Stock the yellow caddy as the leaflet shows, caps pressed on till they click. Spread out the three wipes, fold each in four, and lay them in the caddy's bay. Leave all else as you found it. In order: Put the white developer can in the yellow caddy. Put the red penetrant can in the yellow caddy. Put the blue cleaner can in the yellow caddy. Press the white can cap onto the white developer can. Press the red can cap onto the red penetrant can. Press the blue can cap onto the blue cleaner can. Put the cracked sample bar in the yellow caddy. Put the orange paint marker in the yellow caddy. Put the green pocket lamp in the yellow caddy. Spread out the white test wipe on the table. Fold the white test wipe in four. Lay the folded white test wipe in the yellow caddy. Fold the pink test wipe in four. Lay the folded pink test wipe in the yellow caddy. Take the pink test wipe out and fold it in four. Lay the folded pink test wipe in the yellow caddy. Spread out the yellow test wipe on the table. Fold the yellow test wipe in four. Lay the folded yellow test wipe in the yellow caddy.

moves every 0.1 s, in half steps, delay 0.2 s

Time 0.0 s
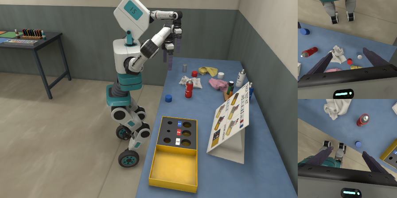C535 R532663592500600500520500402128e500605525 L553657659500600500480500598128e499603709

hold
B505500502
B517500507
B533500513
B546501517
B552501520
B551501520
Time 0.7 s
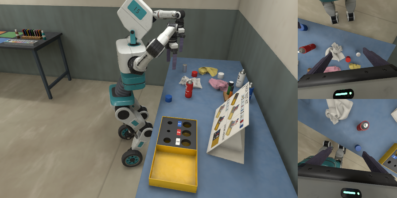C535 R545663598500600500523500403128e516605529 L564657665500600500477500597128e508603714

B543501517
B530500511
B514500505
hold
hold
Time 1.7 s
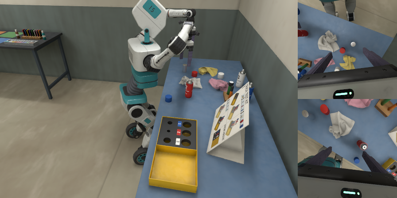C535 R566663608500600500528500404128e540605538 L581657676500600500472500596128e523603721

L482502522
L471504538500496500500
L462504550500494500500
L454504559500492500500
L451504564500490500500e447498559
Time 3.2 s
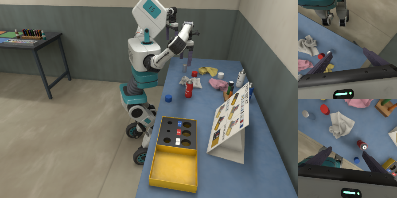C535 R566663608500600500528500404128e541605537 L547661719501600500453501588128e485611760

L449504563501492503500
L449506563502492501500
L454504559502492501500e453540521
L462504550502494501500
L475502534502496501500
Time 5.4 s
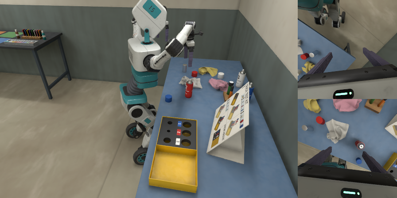C535 R572660601505600506501506400128e534607531 L529662742500600500444500583128e468628770

R529486454515546495500e469526466 L500498500
R530488453518550497500e469530466
R529490450522552499500e470536464
R529492450522554501500e472540465
R529496450524554502500e477544468
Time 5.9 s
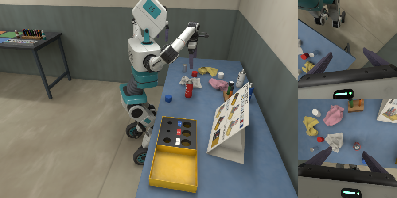C535 R580656589514597518459522411128e526616520 L529662742500600500444500583128e468628770

R528502452525554505500e480550467
R529506454527554509500e485554470
R528512461531554511500e490558473
R529518466530552513500e497560477
R531520474530550515500e506560482
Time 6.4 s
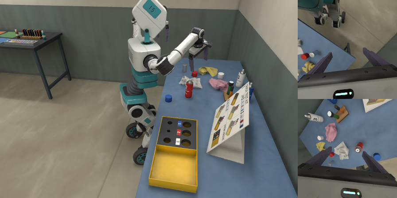C535 R588656576522592533420537452128e521631511 L529662742500600500444500583128e468628770

R531524486530546520500e514560487
R533528496529544522500e523560493
R535530507528542523500e530558497
R536528518527538525500e537552501
R537526528523534527500e546546508
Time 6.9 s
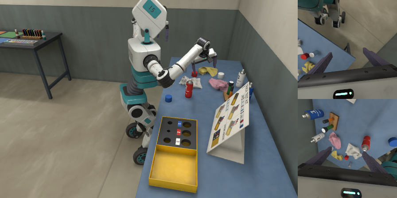C535 R597662572525584549404527503128e526648508 L529662742500600500444500583128e468628770

R537524540521532528500e554542515
R535522548517530526500e555532521 Le501498498
R533516554513528526500e556520523 Le501500498
R533508559509526524500e560508528
R533506563505524524500e558498532 Le503504502
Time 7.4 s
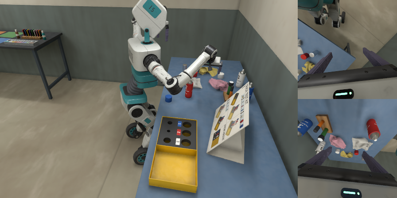C535 R606669581521579558406500534128e537657512 L529662742500600500444500583128e467628770

R528504563501524522500e554488534 Le503506502
R526496562497526517500e552480535 Le503502499
R524494558494526515500e546472536
R524492554493526512500e540464535
R522488550492526509500e538458538
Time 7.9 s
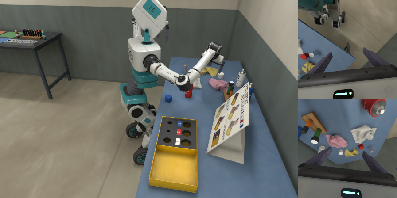C535 R615670599518582554421479557128e556654523 L529662742500600500444500583128e468628770

R521484543490526506500e530452536
R519482534489528503500e524450535
R521480528488530500500e519448534
R520480521488528497500e515448534
R520478514489528496500e506448529
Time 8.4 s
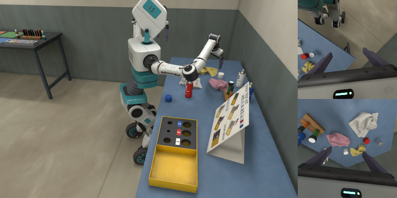C535 R621666611524588541440480578128e564641533 L529662742500600500444500583128e468628770

R520476509490528494500e501450526
R519474504491526492500e499452525
R518474501492524490500e498456524
R518474497493524492500e493460519
R515474495495522493500e493464517
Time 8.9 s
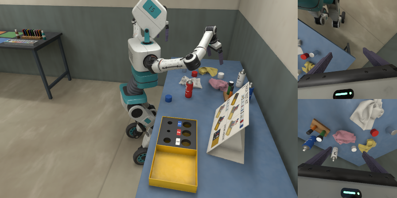C535 R626660614535590525460491591128e565630539 L529662742500600500444500583128e468628770

R513476494496518491500e492468514
R510480494495516493500e490474513
R507482495497514494500e493478512
R507486495497510494500e493484508
R505490496498506496500e495488504
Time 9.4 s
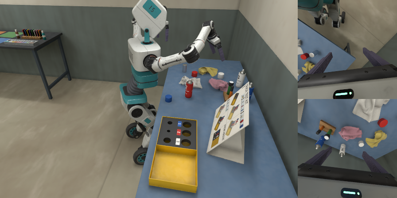C535 R630653613547588511480498598128e562619545 L529662742500600500444500583128e468628770

R502494497
R501496498501502498500
R500500500
hold
hold
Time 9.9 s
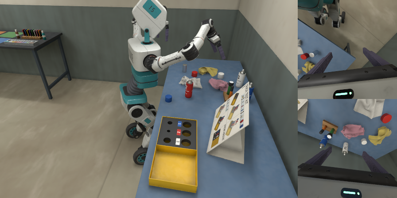C535 R631651612549587508484500599128e562618545 L529662742500600500444500583128e468628770

R511508502
R521518503500500500493
R538532506498500499500
R552542507499500497487
R561548506500500496500
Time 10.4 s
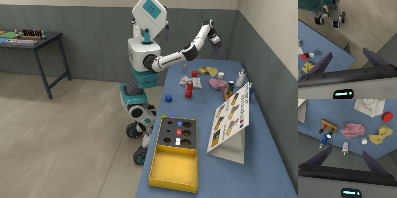C535 R634654612550586508484500599127e564619547 L529662742500600500444500583128e468628770

R566552506500500496494
R567552509502500497500
R568552510501498494494
R568552507
R568552507500500496494
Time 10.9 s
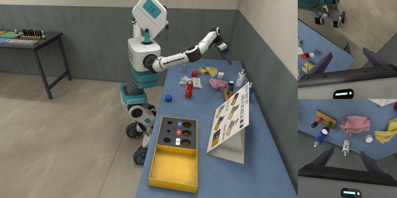C535 R651667615552585508484500599103e571626552 L529662742500600500444500583128e468628770

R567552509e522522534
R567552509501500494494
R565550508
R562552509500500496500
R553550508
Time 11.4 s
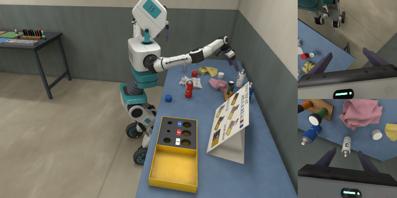C535 R670682617555583509484500599091e578633562 L529662742501600500444500583128e468628770

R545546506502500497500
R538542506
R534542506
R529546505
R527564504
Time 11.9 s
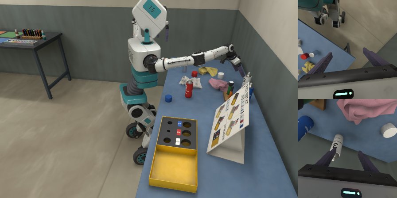C535 R683694618557582509484500599091e582642572 L529662742501600500444500583128e468628770

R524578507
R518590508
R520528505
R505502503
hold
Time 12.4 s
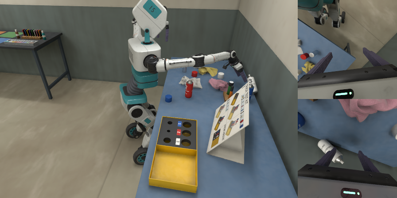C535 R691707620556582509484501599091e584650582 L530663742500600500444500583128e468628770

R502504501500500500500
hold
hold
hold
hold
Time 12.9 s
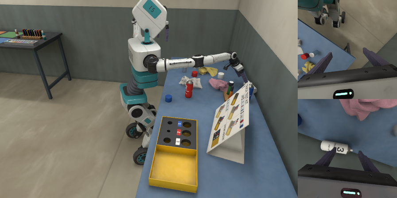C535 R691707620557582509484500599091e584651583 L529662742500600500444500583128e468628770

R498496499
R494490499
R489484498
R486480496
R481478496497496501500
R480476495495490501496
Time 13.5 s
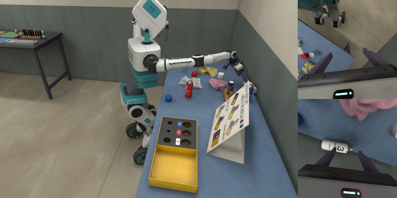C535 R689704620557582509484500599091e584648579 L529662742500600500444500583128e468628770

R481478496490484501500
R481480496486478504494
R480482495484472504500
R481482493484470504500
R481482493482470503500
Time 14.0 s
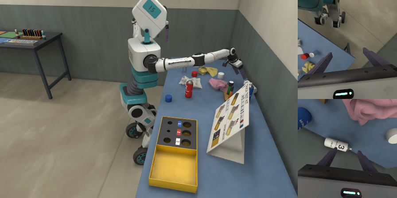C535 R684698619554583510470509595085e583643573 L529662742500600500444500583128e468628770

R480482495482470503496
R480482495482470503500
R481482493482470503500
R481484493482470503500
R481482493482470503496
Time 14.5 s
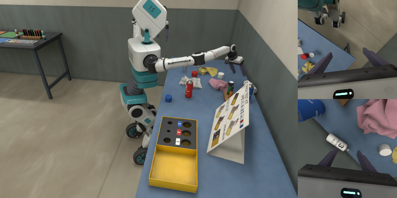C535 R679693617549587510443523579081e581640571 L529662742500600500444500583128e468628770

R481482493482470503500
R479482492482472503500
R481484493484474504500
R484486495486478504500
R489492498492484502500
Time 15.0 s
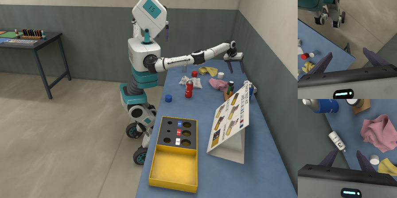C535 R674689615545589508425532558077e581637570 L529662742500600500444500583128e468628770

R495496497495490501497
R498498499
hold
hold
hold
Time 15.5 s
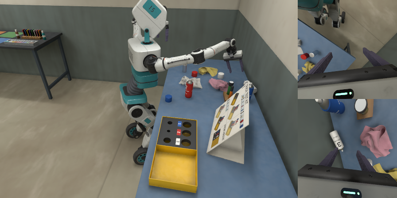C535 R671687614542591507417535544074e580636570 L529662742500600500444500583128e468628770

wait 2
R499500497
R500500496 B499500501
R500500496 L497500501 B499500503
R499500495500502500500 L496500502 B500500504
R500500493 L496500502 B501500505
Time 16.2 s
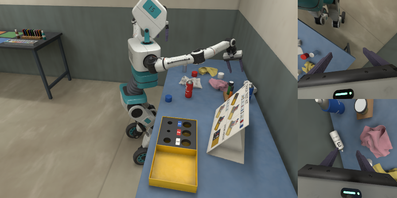C535 R671687614542591507417535544074e580636569 L528662742500600500443500582128e467628770

R499500490 L496500502500498500500 B500500507
R498500487500502500500 B500500508
R497498482 L495500501 B500500509
R499500478500504500500 L496500502 B500500510
R498502476 L496500502500498500500 B500500512
